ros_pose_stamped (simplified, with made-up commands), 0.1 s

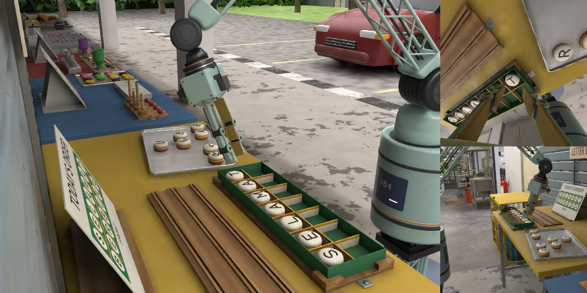R 712 -55 98, -27 29 -92, -72 -69 -1, 54. Camera 1198 912 532, -39 -85 -36, -91 42 -1
pose: {position: {x: 0.7117, y: -0.0551, z: 0.0983}, orientation: {x: -0.901, y: 0.385, z: 0.183, w: 0.082}}
gripper: {position: 0.0537}

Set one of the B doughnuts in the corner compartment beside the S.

pose: {position: {x: 0.7133, y: -0.0976, z: 0.1093}, orientation: {x: -0.893, y: 0.421, z: 0.144, w: 0.070}}
gripper: {position: 0.0592}
